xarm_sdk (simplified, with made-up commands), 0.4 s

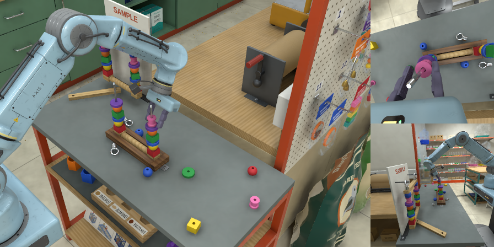R 565 -51 178, -50 0 -87, 0 100 0, 40. Camera -66 -765 963, 57 51 -65, 68 -73 2
arm.set_servo_cartesian([564.9, -51.2, 177.8, 180.0, -30.1, -179.8])
arm.set_gripper_position(473)

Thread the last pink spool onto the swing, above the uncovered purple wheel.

arm.set_servo_cartesian([576.8, -47.8, 210.1, 180.5, -29.9, -179.1])
